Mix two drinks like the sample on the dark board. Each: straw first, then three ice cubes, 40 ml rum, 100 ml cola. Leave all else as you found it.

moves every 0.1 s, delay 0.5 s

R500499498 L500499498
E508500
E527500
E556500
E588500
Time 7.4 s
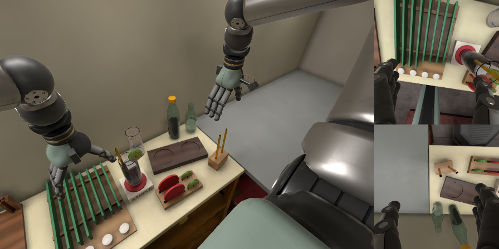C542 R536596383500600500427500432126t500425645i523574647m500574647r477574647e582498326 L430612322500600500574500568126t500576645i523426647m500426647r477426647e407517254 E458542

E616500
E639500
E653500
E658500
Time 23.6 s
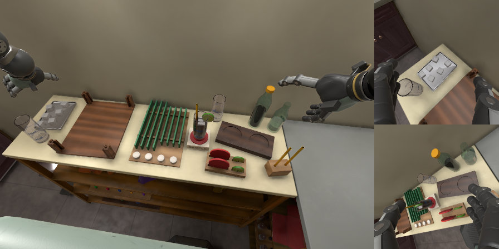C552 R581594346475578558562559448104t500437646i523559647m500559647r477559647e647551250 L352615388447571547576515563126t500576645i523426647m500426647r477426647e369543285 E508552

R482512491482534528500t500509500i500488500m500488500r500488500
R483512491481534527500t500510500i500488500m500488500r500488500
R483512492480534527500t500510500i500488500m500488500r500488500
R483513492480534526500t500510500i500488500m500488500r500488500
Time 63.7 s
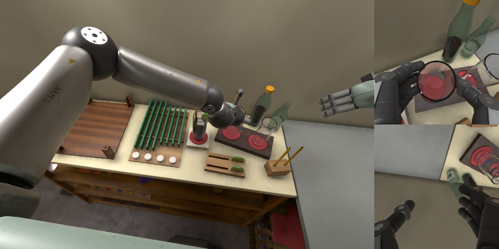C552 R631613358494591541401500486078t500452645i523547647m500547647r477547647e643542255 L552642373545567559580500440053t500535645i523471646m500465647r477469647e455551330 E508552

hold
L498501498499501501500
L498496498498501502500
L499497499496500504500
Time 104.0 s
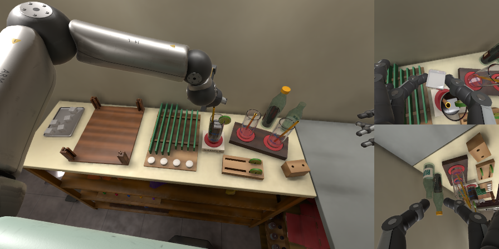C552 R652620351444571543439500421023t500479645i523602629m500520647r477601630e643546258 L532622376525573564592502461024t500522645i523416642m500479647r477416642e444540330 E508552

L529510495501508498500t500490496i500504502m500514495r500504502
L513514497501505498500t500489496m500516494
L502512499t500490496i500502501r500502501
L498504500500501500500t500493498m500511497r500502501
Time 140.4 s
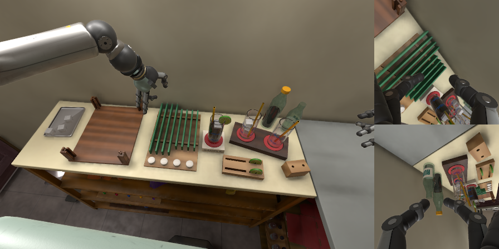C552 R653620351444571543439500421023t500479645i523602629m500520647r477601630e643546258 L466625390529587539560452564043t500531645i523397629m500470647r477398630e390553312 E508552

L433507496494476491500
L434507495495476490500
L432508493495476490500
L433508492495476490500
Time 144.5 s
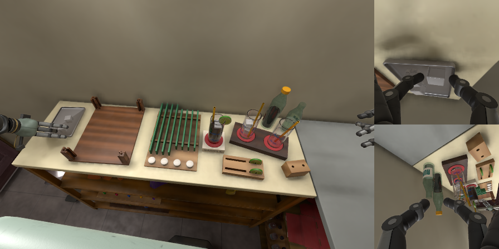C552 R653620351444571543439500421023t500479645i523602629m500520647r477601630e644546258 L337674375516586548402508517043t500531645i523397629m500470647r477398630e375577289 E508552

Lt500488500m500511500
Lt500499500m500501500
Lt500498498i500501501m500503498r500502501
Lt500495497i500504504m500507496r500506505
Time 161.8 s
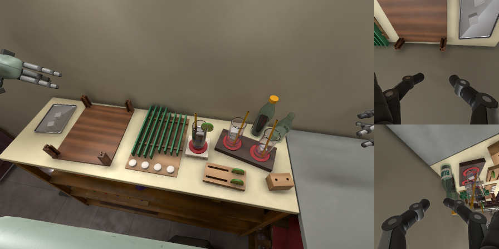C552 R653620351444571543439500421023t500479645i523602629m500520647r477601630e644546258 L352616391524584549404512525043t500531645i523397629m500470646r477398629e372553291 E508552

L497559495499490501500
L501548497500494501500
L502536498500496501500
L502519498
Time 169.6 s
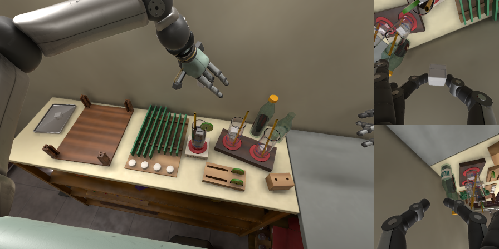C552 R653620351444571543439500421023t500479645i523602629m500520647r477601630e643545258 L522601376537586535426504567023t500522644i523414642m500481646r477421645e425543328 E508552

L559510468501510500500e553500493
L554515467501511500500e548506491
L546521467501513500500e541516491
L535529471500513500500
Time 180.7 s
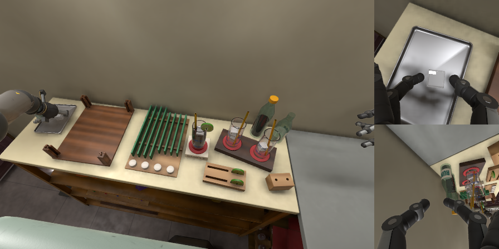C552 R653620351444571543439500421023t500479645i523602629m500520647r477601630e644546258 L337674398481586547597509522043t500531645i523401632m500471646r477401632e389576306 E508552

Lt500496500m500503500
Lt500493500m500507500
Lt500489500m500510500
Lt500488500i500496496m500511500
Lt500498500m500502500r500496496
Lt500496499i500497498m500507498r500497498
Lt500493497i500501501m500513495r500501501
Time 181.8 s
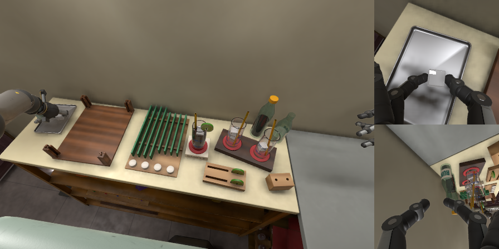C552 R653620351444571543439500421023t500479645i523602629m500520647r477601630e644546258 L338674398482586547597509522026t500523645i523402633m500478647r477402633e389576306 E508552

Li500504503r500504503
L501498498
L500490498
L500478498
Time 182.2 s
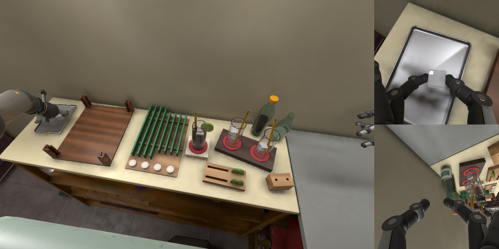C552 R653620351444571543439500421023t500479645i523602629m500520647r477601630e644546258 L338674398482586547597509522023t500522644i523405636m500480646r477405636e389576306 E508552

L503468498
L507463498
L518461496
L533461493500500500500
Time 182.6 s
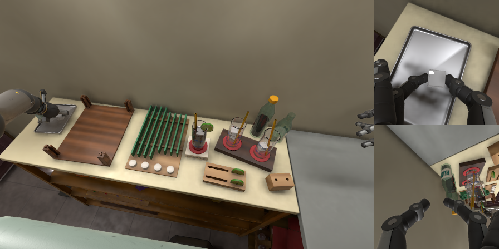C552 R653620351444571543439500421023t500479645i523602629m500520647r477601630e644546258 L338674398482586547597509522023t500522644i523411640m500480646r477411640e388574306 E508552

L547463490
L555465488500501500500
L559468488500503500500
L562472487500506500500
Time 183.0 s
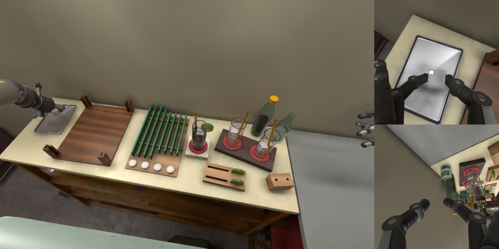C552 R653620351444571543439500421023t500479645i523602629m500520647r477601630e644546258 L340661398481586547597509522023t500522644i523411640m500480646r477411640e379559300 E508552

L562476486499508499500
L564477486499509499500
L563479486499509499500e504489505
L563480486499509499500e507488509
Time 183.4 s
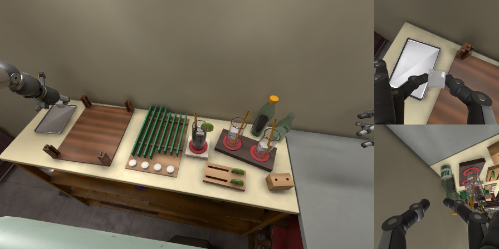C552 R653620351444571543439500421023t500479645i523602629m500520647r477601630e644546258 L361645394482586548597509521023t500522644i523411640m500480646r477411640e372549291 E508552

L564481486500509499500e509489512
L565482485500509499500e512490516
L563483485499510499500e515488519
L564484485499510499500e519486522
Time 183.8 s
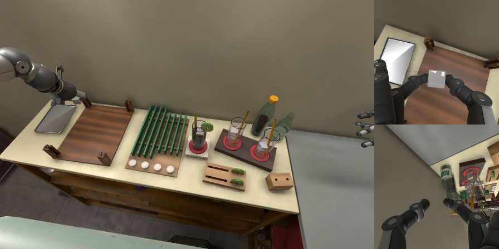C552 R653620351444571543439500421023t500479645i523602629m500520647r477601630e644546258 L388635389488586549599509510023t500522644i523411640m500480646r477411640e371545289 E508552

L564485485499510499500
L563486485500510500500
L565486485500510499500
L564487485499510499500
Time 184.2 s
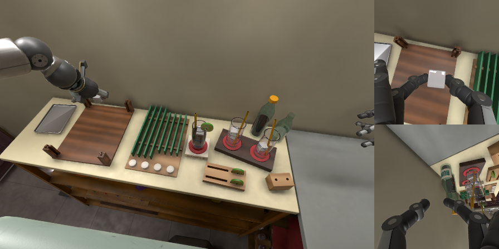C552 R653620351444571543439500421023t500479645i523602629m500520647r477601630e643546258 L420626383496586550600508494023t500522644i523411640m500480646r477411640e375540294 E508552

L564487484499511499500e538484527
L564488484500511499500e540484525
L565489484500511499500e542487524
L565490484500511499500e545491523
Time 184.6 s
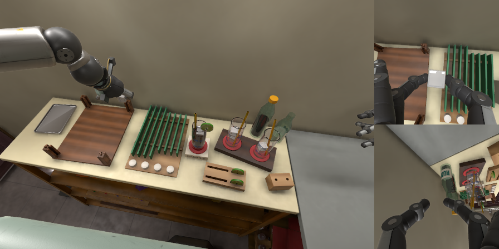C552 R653621351444571543439500421023t500479645i523602629m500520647r477601630e643546258 L444621377503586550598508481023t500522644i523411640m500480646r477411640e385535304 E508552

L563491484499511499500e546492520
L564491484499511499500e546492517
L564492484500512499500
L563493484500512499500
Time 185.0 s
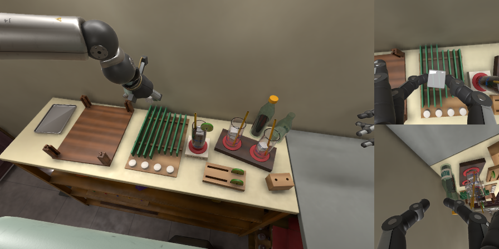C552 R653620351444571543439500421023t500479645i523602629m500520647r477601630e643546258 L473616372511587549594507466023t500522644i523411640m500480646r477411640e401528315 E508552

L564494484500512499500
L565496483500512499500
L565498483500513499500
L565498483500513498500e550503501
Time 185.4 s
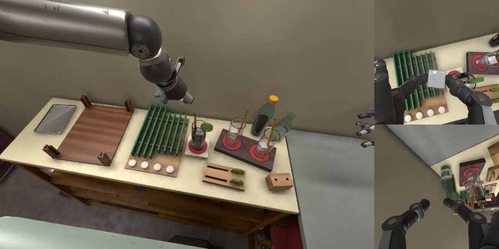C552 R653620351444571543439500421023t500479645i523602629m500520647r477601630e643546258 L502612365520587545587506451023t500522644i523411640m500480646r477411640e421524323 E508552

L563501483500513498500e549504498
L562504483500514499500
L561509483500516499500
L560515482499517498500
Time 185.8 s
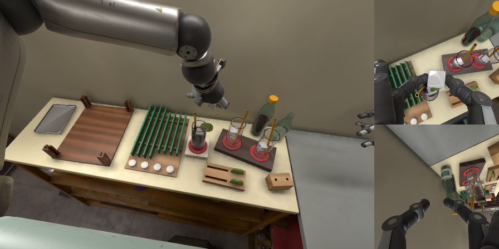C552 R653620351444571543439500421023t500479645i523602629m500520647r477601630e643546258 L531610359528587541577505436023t500522644i523411640m500480646r477411640e443524326 E508552

L548522484499516498500
L532528488500515499500
L516529492501511499500
L504526495500507498500
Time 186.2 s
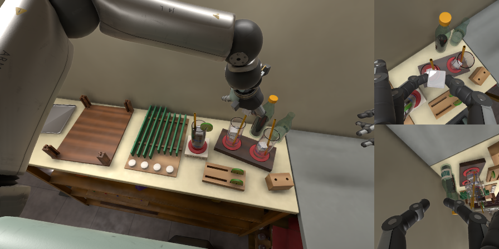C552 R652620351444571543439500421023t500479645i523602629m500520647r477601630e643545258 L559612352537587533562504421023t500522644i523411640m500480646r477411640e464527325 E508552

L498517498
hold
hold
hold
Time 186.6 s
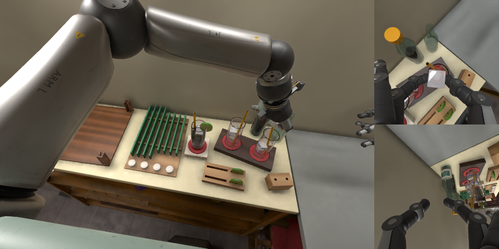C552 R652620351444571543439500421023t500479645i523602629m500520647r477601630e642545258 L578623347544587523542503409023t500522644i523411640m500480646r477411640e475536323 E508552

hold
hold
L497499499
L496499499
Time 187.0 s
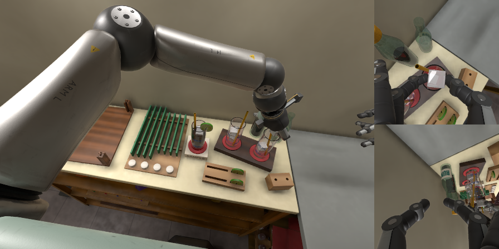C552 R652620351444571543439500421023t500479645i523602629m500520647r477601630e643545258 L579629346546586521538502408023t500522644i523411640m500480646r477411640e475539324 E508552

hold
hold
L498500499
L497505500
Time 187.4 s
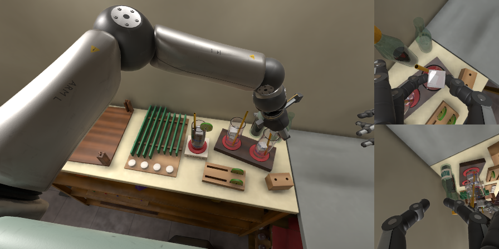C552 R652620351444571543439500421023t500479645i523602629m500520647r477601630e643545258 L579629346546586521538502408023t500522644i523411640m500480646r477411640e475539324 E508552

L496510501
L496511501
L497510500
L498506499
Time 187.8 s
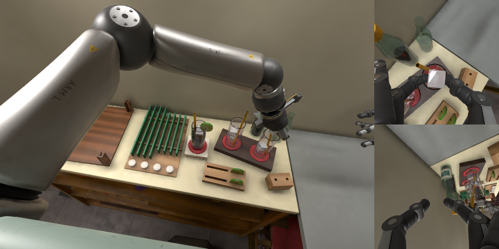C552 R652620351444571543439500421023t500479645i523602629m500520647r477601630e643545258 L578629346546586521538502408023t500522644i523411640m500480646r477411640e475539324 E508552

hold
hold
L499499499t500493498i500501500m500511497r500501500
Lt500497499i500501500m500504499r500501500
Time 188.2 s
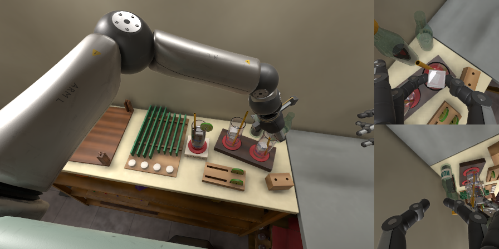C552 R652620351444571543439500421023t500479645i523602629m500520647r477601630e643545258 L577634347546586521538502408023t500522644i523411640m500480646r477411640e474542325 E508552

Lt500501500i500499500m500499500r500499500
hold
Lt500501500
Lt500501500m500500499
Lt500503500m500498500
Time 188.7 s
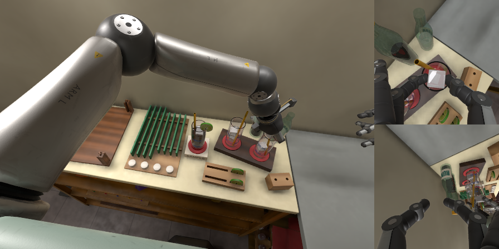C552 R652620351444571543439500421023t500479645i523602629m500520647r477601630e643545258 L577634347546586521538502408024t500522644i523412640m500480646r477412640e475542325 E508552

Lt500508500i500496498m500493500r500496498
Li500492494r500492494
Lt500505500i500490493r500490493
Li500496496r500496496
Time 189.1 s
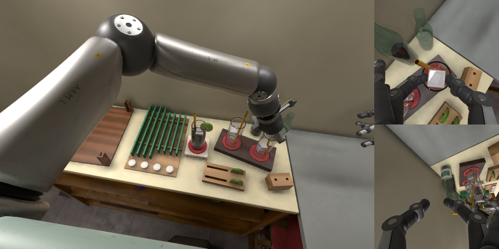C552 R652620351444571543439500421023t500479645i523602629m500520647r477601630e643545258 L577634347546586521538502408027t500523645i523410639m500478646r477410639e475542325 E508552

Li500496497r500496497
Li500495495r500495495
hold
Li500497497r500497497
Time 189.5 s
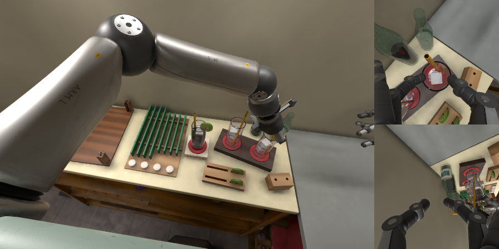C552 R652620351444571543439500421023t500479645i523602629m500520647r477601630e643545258 L577634347546586521538502408040t500530645i523405636m500472646r477405636e475542325 E508552

Li500496496r500496496
Li500496496r500496496
L499497498
L502489493
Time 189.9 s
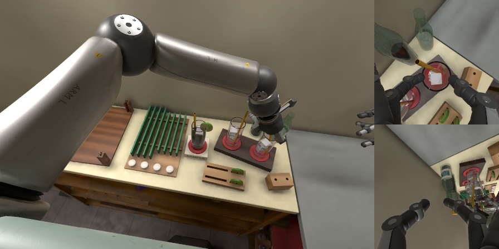C552 R652620351444571543439500421023t500479645i523602629m500520647r477601630e643545258 L577634347546586521538502408041t500530645i523401632m500471646r477401632e475542325 E508552

L504479489
L503473488501498500500
L499471492501496499500i500496496r500496496
L488470499502493498500
L475470508502491497500
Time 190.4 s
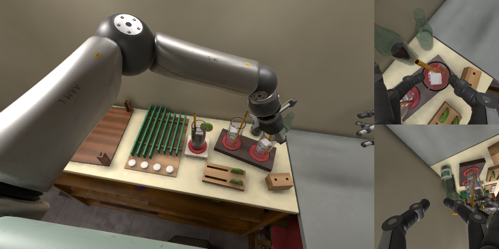C552 R652620351444571543439500421023t500479645i523602629m500520647r477601630e643545258 L578633346546586521538502408041t500530645i523402633m500471646r477402633e475541324 E508552

L460472517503488496500
L448475524503486495500i500496496r500496496
L442480527503487496500
L440483529503487496500
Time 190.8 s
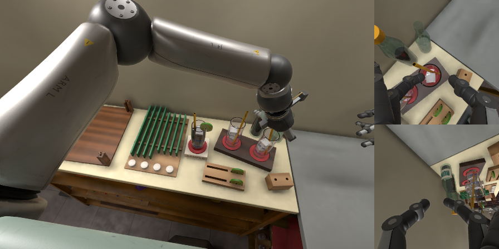C552 R652620351444571543439500421023t500479645i523602629m500520647r477601630e642545258 L577621343546585525544503410041t500530645i523402633m500471646r477402633e473534324 E508552

L440486529503487496500i500493494r500493494
L440489529503488497500
L439489530503489497500i500496496r500496496
L438489531503489497500
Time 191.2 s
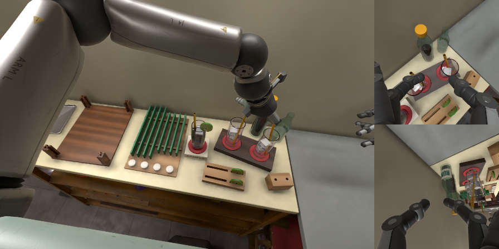C552 R652620351444571543439500421023t500479645i523602629m500520647r477601630e643545258 L557610353545581538560503420041t500530645i523402633m500471646r477402633e454527327 E508552

L440489530502490497500
L440489530502490497500i500497497r500497497e453502486
L442489529502491497500i500496496r500496496e457501484
L445488527502491497500i500496496r500496496
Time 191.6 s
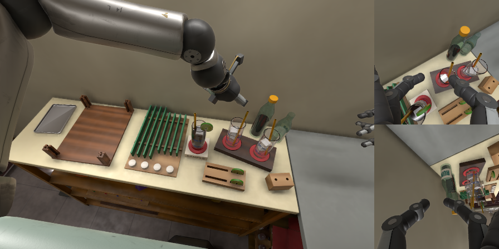C552 R652620351444571543439500421023t500479645i523602629m500520647r477601630e643546258 L531605366542576549574503433041t500530645i523397629m500471646r477397629e430526326 E508552

L456489521502493498500i500496496r500496496
L468491514501496499500i500496496r500496496
L483494508501498500500i500496496r500496496
L494497502501499500500
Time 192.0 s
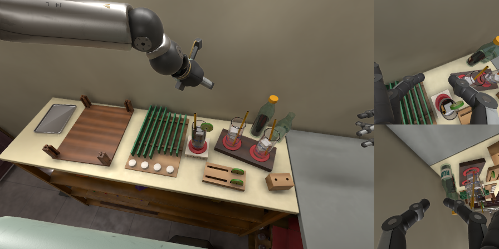C552 R653621351444571543439500421023t500479645i523602629m500520647r477601630e643546258 L506601379538573557583501444041t500530645i523401632m500471646r477401632e409527319 E508552

hold
hold
L499499499i500496496r500496496
hold
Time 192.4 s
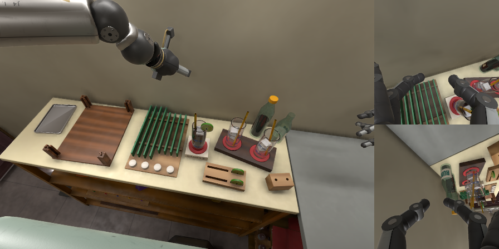C552 R653621351444571543439500421023t500479645i523602629m500520647r477601630e644546258 L492597386535571561587500450041t500530645i523401633m500471646r477401633e399528314 E508552

B496498496
B486493487
Li500496496r500496496 B471487474
B458483463
B451480457
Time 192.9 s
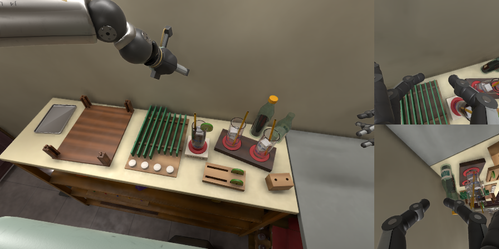C552 R653621351444571543439500421023t500479645i523602629m500520647r477601630e643546258 L492597386535571562587501451041t500530645i523402633m500471646r477402633e399528314 E508552

B451480457
Li500496496r500496496 B458482462
B470487473
B485494486
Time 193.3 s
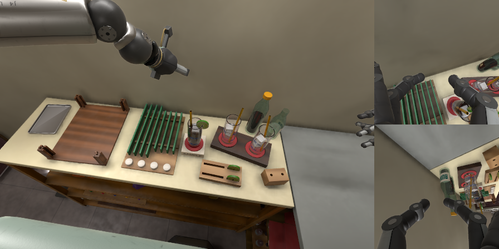C553 R653621349444571543439500421023t500479645i523602629m500520647r477601630e646545248 L492598385535571561587500450041t500530645i523402633m500471646r477402633e402528309 E508552

hold
Li500496496r500496496
hold
hold
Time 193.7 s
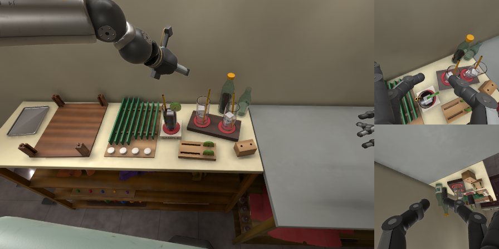C552 R652620352444570544439501421023t500479645i523602629m500520647r477601630e642546259 L491596387534570562587501450041t500530645i523402633m500471646r477402633e398529317 E508552

hold
hold
Li500496496r500496496
hold
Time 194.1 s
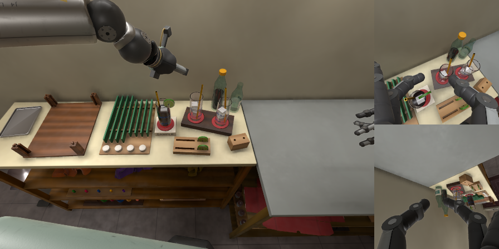C552 R653621351444571543439500421023t500479645i523602629m500520647r477601630e644546257 L492598387535571561587500451041t500530645i523402634m500471646r477402634e400529312 E508552

hold
hold
Rt500495502i500498502m500505501r500499500
Rt500480505i500490508m500520504r500492506 Li500496497r500496497
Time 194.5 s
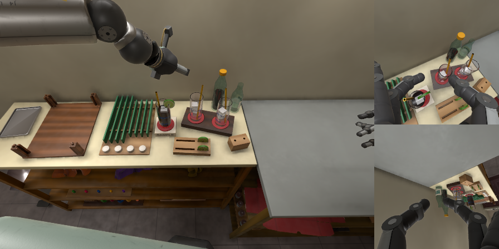C552 R653621351444570544439500421023t500479645i523602629m500520647r477601630e643546259 L492596386535570562587501450041t500530645i523403634m500471646r477403634e398528315 E508552

Rt500463505i500480514m500539504r500486510
Rt500455500i500475515m500545500r500482511
Rt500460496i500479511m500533497r500487507 Li500496496r500496496
Rm500522495r500493503 Li500496497r500496497
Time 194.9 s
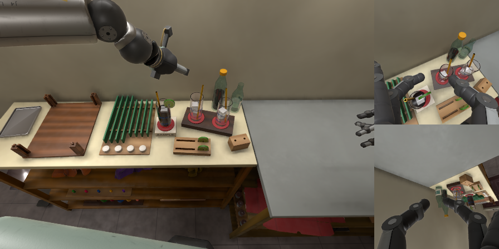C552 R653621351444571543439500421023t500479645i523602629m500520647r477601630e643546258 L492597386535571562587500451041t500530645i523403634m500471646r477403634e399528314 E508552

Rt500485495r500500499
Rr500503498
Rt500497498i500498500m500501499r500499498
R492502503501501500500t500502499i500495500m500496499r500496498 L491495497
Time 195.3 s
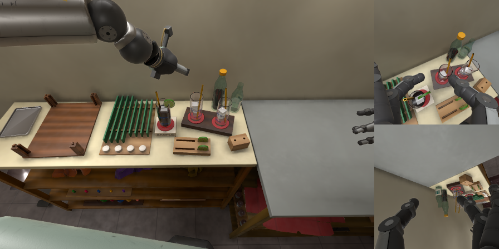C552 R653621351444571543439500421096t500445650i523583643m500559651r477582644e643546258 L492597386535571562587501450041t500530645i523401632m500471646r477401632e399528314 E508552

R481506510502502501500t500506500i500492500m500493500r500492498 L480489496
R468512517503504502500t500509500i500490500m500491500r500491498 L464481494
R458516523504506503500t500511500i500489500m500490500r500491499 L452476491
R452518527505507504500t500510500i500489500m500489500r500491500 L446472490
